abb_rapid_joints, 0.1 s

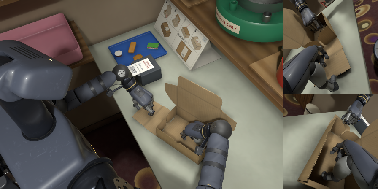R joints 31 22 -38 81 69 -80 -68, 491 -85 16, 1 0 -100, -11 99 0, 39, tips 15 9 124, 15 83 125, 6 44 73, -10 41 65, -21 39 59. L joints 11 25 -14 94 66 -80 -66, 454 173 10, 2 -10 -99, -18 98 -10, 33, tips 16 -13 108, 16 -79 108, 7 -43 74, -10 -40 66, -22 -39 59. Torso joints 755. Base. Camera 42 -448 1064, 35 52 -78, 75 -65 -10
T_ROB_R: MoveAbsJ [31.2,21.8,-37.7,81.1,68.8,-79.7,-67.6], vmax, fine, tool0;
T_ROB_R: g_MoveTo 39.5;
T_ROB_R: Set_thumb [15.4,8.8,124.1];
T_ROB_R: Set_index [15.3,82.8,125.0];
T_ROB_R: Set_middle [6.1,43.7,73.2];
T_ROB_R: Set_ring [-10.2,40.5,64.8];
T_ROB_R: Set_little [-21.4,39.1,58.9];
T_ROB_L: MoveAbsJ [11.0,25.4,-13.6,93.9,66.1,-80.2,-65.8], vmax, fine, tool0;
T_ROB_L: g_MoveTo 33.1;
T_ROB_L: Set_thumb [16.0,-12.8,108.4];
T_ROB_L: Set_index [16.0,-78.7,107.5];
T_ROB_L: Set_middle [6.6,-43.2,74.3];
T_ROB_L: Set_ring [-10.1,-40.0,66.2];
T_ROB_L: Set_little [-21.7,-39.3,59.1];
Set_torso [755.1];
Set_base [0.0,0.0,0.0];

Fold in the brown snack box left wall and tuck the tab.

T_ROB_R: MoveAbsJ [30.8,21.5,-38.0,79.2,68.5,-78.9,-68.8], vmax, fine, tool0;
T_ROB_R: g_MoveTo 46.3;
T_ROB_R: Set_thumb [15.4,4.7,124.2];
T_ROB_R: Set_index [14.7,88.4,125.1];
T_ROB_R: Set_middle [6.1,43.7,72.9];
T_ROB_R: Set_ring [-10.3,40.6,64.2];
T_ROB_R: Set_little [-20.9,39.2,58.6];
T_ROB_L: MoveAbsJ [12.3,25.1,-14.1,95.7,65.9,-81.6,-63.0], vmax, fine, tool0;
T_ROB_L: g_MoveTo 29.5;
T_ROB_L: Set_thumb [16.6,-16.6,106.8];
T_ROB_L: Set_index [15.8,-78.0,107.6];
T_ROB_L: Set_middle [6.6,-43.4,73.7];
T_ROB_L: Set_ring [-10.2,-39.8,65.4];
T_ROB_L: Set_little [-21.5,-39.3,59.2];
